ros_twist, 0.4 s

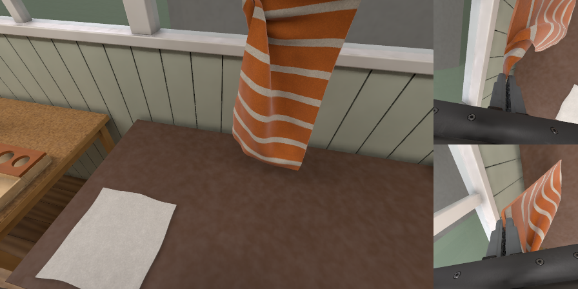R 608 -165 576, 51 5 -86, -86 7 -50, 3. L 626 75 575, 49 -13 -86, -86 7 -50, 4. Base. Head 9 46. Camera 130 12 631, 69 10 -72, 15 -99 0

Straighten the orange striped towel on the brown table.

right_twist: {linear: {x: 0.000, y: 0.000, z: 0.000}, angular: {x: 0.00, y: 0.00, z: 0.00}}
right_gripper: {position: 0.001}
left_twist: {linear: {x: 0.000, y: 0.000, z: 0.000}, angular: {x: 0.00, y: 0.00, z: 0.00}}
left_gripper: {position: 0.003}
cmd_vel: {linear: {x: 0.000, y: 0.000}, angular: {z: 0.000}}
head: {pan: -0.43, tilt: -0.18}
